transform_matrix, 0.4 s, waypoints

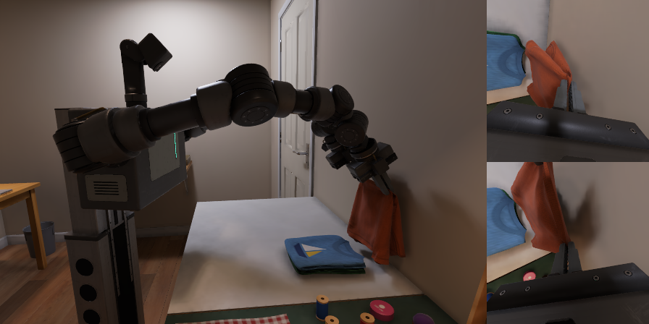R 784 -31 253, 53 22 -82, 80 18 57, 4. L 754 103 253, 57 2 -82, 81 18 57, 6. Base. Camera 506 -796 468, -15 97 -18, 99 15 -2
right matrix: -0.272 0.802 0.532 0.784 0.959 0.180 0.219 -0.031 0.080 0.570 -0.818 0.253; gripper: 0.004
left matrix: -0.157 0.806 0.570 0.754 0.984 0.175 0.023 0.103 -0.082 0.565 -0.821 0.253; gripper: 0.006
base: 0.000 0.000 0.000

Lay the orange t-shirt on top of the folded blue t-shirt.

right matrix: -0.272 0.798 0.537 0.793 0.959 0.179 0.220 -0.029 0.080 0.575 -0.814 0.237; gripper: 0.000
left matrix: -0.159 0.801 0.577 0.761 0.984 0.176 0.026 0.105 -0.081 0.572 -0.816 0.237; gripper: 0.007
base: 0.000 0.000 0.001
